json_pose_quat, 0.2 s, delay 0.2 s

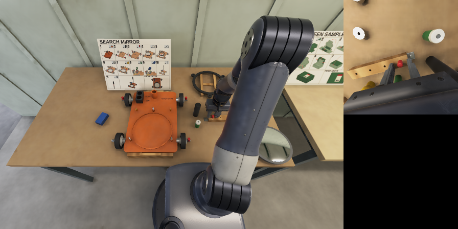R 442 -77 39, -1 0 -100, 0 100 0, 35. Base. Head 0 57. Camera 11 153 716, 54 0 -84, 0 -100 0
{"arm": {"position": [0.442, -0.077, 0.039], "rotation": [0.003, 0.002, -1.000, -0.001], "gripper": 0.035}, "base": [0.000, 0.000, 0.000], "head": [-0.001, 0.996]}

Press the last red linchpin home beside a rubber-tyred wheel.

{"arm": {"position": [0.443, -0.077, 0.039], "rotation": [0.002, 0.002, -1.000, -0.001], "gripper": 0.000}}
